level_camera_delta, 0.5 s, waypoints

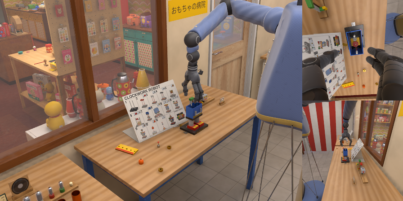R 214 768 1685, -2 100 3, 53 4 -85, 84, tips 0 -54 177, 15 53 178, -15 53 178. Base. Camera 1000, -2 42 91, 100 5 0

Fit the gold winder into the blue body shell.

R412529496497585501501t500500501i500500500m500500501 B500500499
